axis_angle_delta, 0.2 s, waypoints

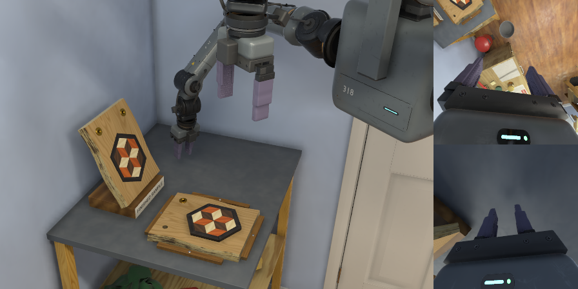R 250 -642 913, 2 -18 -98, -99 -13 0, 39. L 530 72 1472, 0 0 -100, 0 100 0, 94. Base. Camera 1003 701 1839, -48 -72 -50, -84 55 2

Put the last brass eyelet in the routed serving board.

right position: -3.1 -5.5 0.1; rotation: -0.99 -0.17 0.00 3.4
left position: 0.0 0.0 0.0
base: 0.0 0.0 0.0
